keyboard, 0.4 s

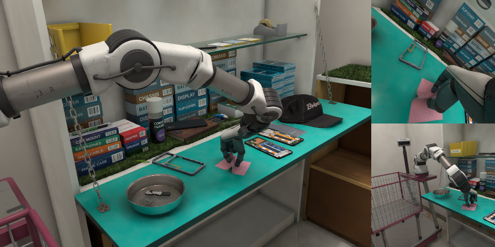R 124 475 868, 5 100 4, -63 0 78, 8, tips 15 32 123, 16 65 124, 6 44 68, -10 41 60. Camera 489, -2 37 93, 100 5 0

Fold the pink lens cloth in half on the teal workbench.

> x5 thumb 0 1 0 index 0 -3 0 middle 0 0 1
